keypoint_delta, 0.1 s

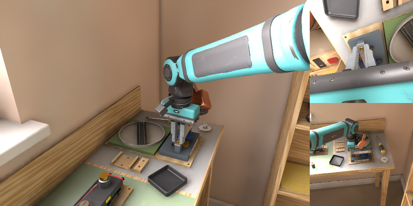R 71 417 640, 0 100 0, -87 0 50, 15. Camera 494, 0 42 91, 100 1 0

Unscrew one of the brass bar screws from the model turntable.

R500501500484499485515499513
